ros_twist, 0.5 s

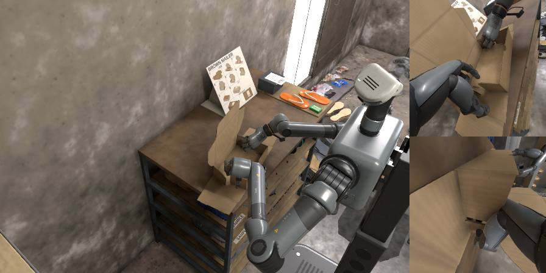R 566 -115 23, 79 5 -61, -7 100 -1, 0, tips 12 31 107, 24 45 104, 6 45 64, -14 43 55. L 453 138 88, 1 -4 -100, -72 69 -3, 46, tips 17 -4 122, 27 -89 124, 6 -44 75, -13 -40 67. Base. Camera -35 1011 1249, 44 -59 -68, -80 -59 0

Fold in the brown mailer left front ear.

right_twist: {linear: {x: 0.000, y: 0.000, z: 0.000}, angular: {x: 0.00, y: 0.00, z: 0.00}}
right_gripper: {position: 0.000}
right_thumb: {thumb_x: 0.000, thumb_y: 0.000, thumb_z: 0.000}
right_index: {index_x: 0.000, index_y: 0.000, index_z: 0.000}
right_middle: {middle_x: 0.000, middle_y: 0.000, middle_z: 0.000}
right_ring: {ring_x: 0.000, ring_y: 0.000, ring_z: 0.000}
left_twist: {linear: {x: 0.090, y: 0.093, z: -0.058}, angular: {x: -0.44, y: -0.04, z: -0.01}}
left_gripper: {position: 0.047}
left_thumb: {thumb_x: 0.000, thumb_y: 0.000, thumb_z: 0.000}
left_index: {index_x: 0.000, index_y: 0.000, index_z: 0.000}
left_middle: {middle_x: 0.000, middle_y: 0.000, middle_z: 0.000}
left_ring: {ring_x: 0.000, ring_y: 0.000, ring_z: 0.000}
cmd_vel: {linear: {x: 0.000, y: 0.000}, angular: {z: 0.000}}
